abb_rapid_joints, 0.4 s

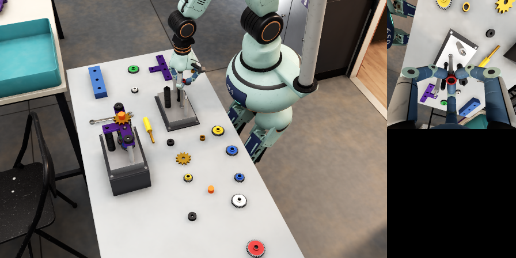R joints 1 2 137 1 33 9, 299 -4 162, 1 1 -100, 98 -20 0, 16, tips 0 -16 131, 14 8 131, -14 8 131. Torso joints 275. Base. Camera 808 974 1147, -33 -58 -75, -87 49 1
MoveAbsJ [1.1,2.2,136.8,1.4,32.9,9.1], vmax, fine, tool0;
g_MoveTo 16.4;
Set_thumb [0.0,-16.4,131.1];
Set_index [13.6,8.0,131.1];
Set_middle [-14.3,8.2,131.1];
Set_torso [274.8];
Set_base [0.0,0.0,0.0];

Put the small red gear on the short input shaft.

MoveAbsJ [2.6,4.5,136.9,1.0,30.6,7.9], vmax, fine, tool0;
g_MoveTo 1.6;
Set_thumb [0.0,-12.1,128.8];
Set_index [7.5,4.1,127.0];
Set_middle [-7.9,4.4,127.0];
Set_base [0.0,0.2,0.0];
